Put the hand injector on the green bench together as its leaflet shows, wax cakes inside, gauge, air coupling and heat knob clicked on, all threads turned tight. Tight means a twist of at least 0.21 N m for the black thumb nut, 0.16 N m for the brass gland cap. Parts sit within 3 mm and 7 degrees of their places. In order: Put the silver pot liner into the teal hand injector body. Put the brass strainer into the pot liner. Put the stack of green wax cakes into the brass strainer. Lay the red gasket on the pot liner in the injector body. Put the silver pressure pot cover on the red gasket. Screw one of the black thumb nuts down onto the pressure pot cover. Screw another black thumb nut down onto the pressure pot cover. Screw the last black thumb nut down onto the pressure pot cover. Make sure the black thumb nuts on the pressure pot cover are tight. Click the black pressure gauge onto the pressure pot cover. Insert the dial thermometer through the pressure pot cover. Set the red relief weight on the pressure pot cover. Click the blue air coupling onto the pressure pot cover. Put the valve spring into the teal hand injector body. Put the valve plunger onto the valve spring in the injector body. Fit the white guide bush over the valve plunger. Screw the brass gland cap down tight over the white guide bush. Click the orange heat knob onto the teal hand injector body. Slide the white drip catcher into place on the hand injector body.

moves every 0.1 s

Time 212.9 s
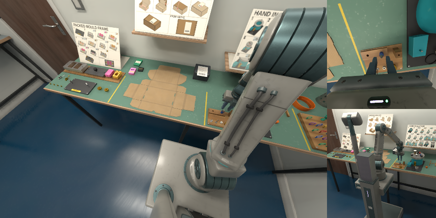C558 R596647340500600500594500466025e553526294

R500522500
R500521499
R500520500
R500514501
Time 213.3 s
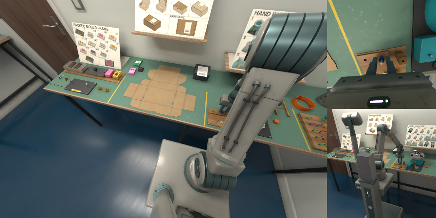C558 R596655340500600500594500466025e555529300

R500508500
R500503500
hold
hold
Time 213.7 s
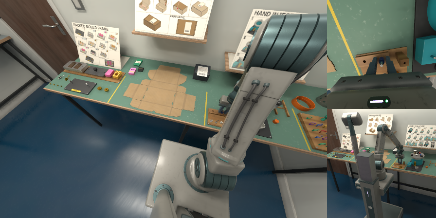C558 R596657341500600500594500466025e555530302

R500500499500499500483
hold
R500500500
hold
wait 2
